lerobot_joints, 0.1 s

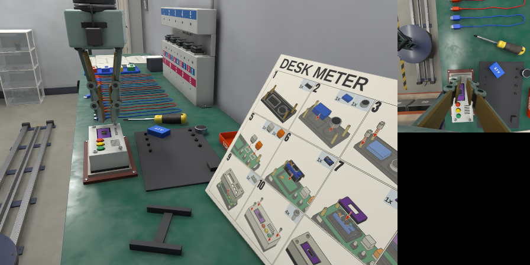R joints -26 36 114 0 29 -103, 650 306 94, 0 0 -100, 77 64 0, 18. Torso joints 146. Base. Camera 1214 -178 346, -48 79 -40, 85 52 1
{"j1.pos": -26.3, "j2.pos": 36.3, "j3.pos": 114.5, "j4.pos": -0.3, "j5.pos": 29.0, "j6.pos": -103.3, "grip.pos": 10, "t1.pos": 146.2, "forward.pos": 0.0, "left.pos": 0.0, "turn_left.pos": 0.0}

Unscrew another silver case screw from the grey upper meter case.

{"j1.pos": -26.2, "j2.pos": 36.0, "j3.pos": 115.0, "j4.pos": -0.4, "j5.pos": 28.8, "j6.pos": -84.9, "grip.pos": 10, "t1.pos": 146.2, "forward.pos": 0.0, "left.pos": 0.0, "turn_left.pos": 0.0}
